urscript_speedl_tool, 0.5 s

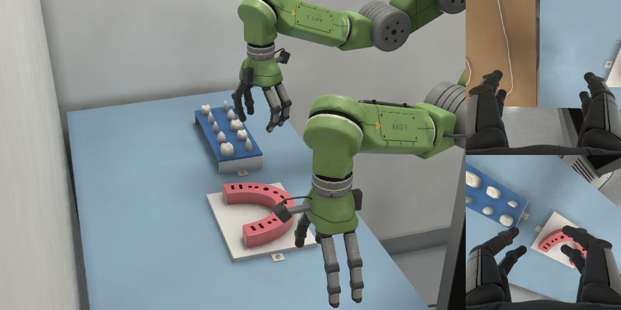R 49 679 1319, 1 100 0, 74 0 -67, 69, tips 18 -47 147, 18 38 147, -18 39 147, -18 -38 147. L 135 689 819, 0 100 0, -27 0 96, 126, tips 18 74 147, 18 -74 147, -18 -74 147, -18 74 147. Base. Camera 1677, -1 51 86, 100 2 0

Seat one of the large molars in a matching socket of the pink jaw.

speedl(in_tool([-0.008, -0.074, 0.042, -0.01, 0.00, -0.69]), a=5) # right
rq_move(170) # right
set_thumb([0.000, 0.016, 0.000]) # right
set_index([0.000, -0.019, -0.002]) # right
set_middle([0.000, -0.019, -0.002]) # right
set_ring([0.000, 0.018, -0.002]) # right
speedl(in_tool([0.000, 0.000, 0.000, 0.00, 0.00, 0.00]), a=5) # left
rq_move(0) # left
set_thumb([0.000, 0.000, 0.000]) # left
set_index([0.000, 0.000, 0.000]) # left
set_middle([0.000, 0.000, 0.000]) # left
set_ring([0.000, 0.000, 0.000]) # left
set_base([0.000, 0.000, 0.000])
